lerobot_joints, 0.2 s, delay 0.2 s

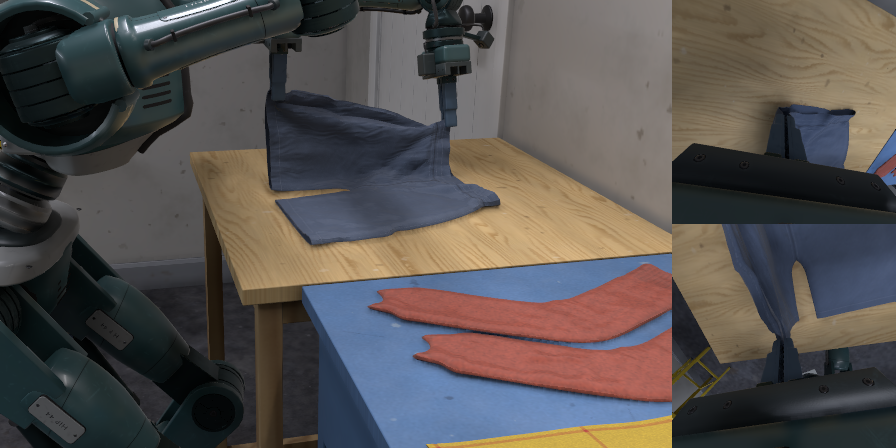R joints 107 -8 -81 95 -73 91 -91, 277 141 957, -2 7 -100, 27 -96 -8, 3. L joints 104 46 -102 78 -72 79 44, 562 257 891, 10 -22 -97, 23 -94 24, 2. Torso joints 265. Base. Camera 357 -1168 1212, 1 94 -34, 100 0 2
{"right_j1.pos": 106.9, "right_j2.pos": -7.8, "right_j3.pos": -80.6, "right_j4.pos": 95.0, "right_j5.pos": -72.5, "right_j6.pos": 90.8, "right_j7.pos": -90.8, "right_grip.pos": 3, "left_j1.pos": 103.5, "left_j2.pos": 46.3, "left_j3.pos": -101.8, "left_j4.pos": 78.0, "left_j5.pos": -72.2, "left_j6.pos": 78.5, "left_j7.pos": 44.1, "left_grip.pos": 2, "t1.pos": 265.1, "forward.pos": 0.0, "left.pos": 0.0, "turn_left.pos": 0.0}

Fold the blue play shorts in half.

{"right_j1.pos": 107.8, "right_j2.pos": -5.0, "right_j3.pos": -79.5, "right_j4.pos": 96.6, "right_j5.pos": -70.7, "right_j6.pos": 93.8, "right_j7.pos": -93.0, "right_grip.pos": 2, "left_j1.pos": 105.5, "left_j2.pos": 40.9, "left_j3.pos": -101.7, "left_j4.pos": 75.9, "left_j5.pos": -72.3, "left_j6.pos": 80.2, "left_j7.pos": 48.5, "left_grip.pos": 0, "t1.pos": 264.6, "forward.pos": 0.0, "left.pos": 0.1, "turn_left.pos": 0.0}
